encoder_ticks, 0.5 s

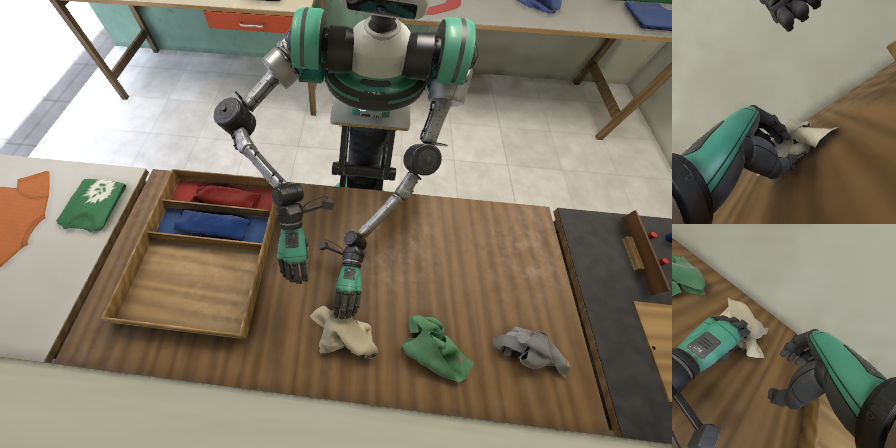R joints 60 45 -64 95 40 -56 47, 602 -148 149, 13 11 -99, 98 12 14, 55, tips 15 12 124, 21 82 125, 4 82 125, -13 82 122, -28 84 109. L joints 52 -5 -81 33 -57 -43 125, 686 -36 27, 73 -5 -68, -68 3 -73, 26, tips 16 -27 124, 21 -67 125, 4 -69 125, -13 -66 122, -28 -68 109. Torso joints 312. Base. Camera 892 -28 962, -47 -5 -88, -12 99 1
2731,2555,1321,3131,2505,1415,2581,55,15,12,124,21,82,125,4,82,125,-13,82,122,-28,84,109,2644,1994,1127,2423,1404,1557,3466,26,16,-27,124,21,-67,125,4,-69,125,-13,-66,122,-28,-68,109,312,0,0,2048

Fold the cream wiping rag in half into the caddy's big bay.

2731,2555,1321,3131,2505,1415,2580,55,15,13,125,21,82,125,4,82,125,-13,82,122,-28,84,109,2645,2000,1140,2437,1431,1572,3430,23,15,-30,124,21,-65,125,4,-64,125,-13,-65,122,-28,-66,109,312,0,0,2048
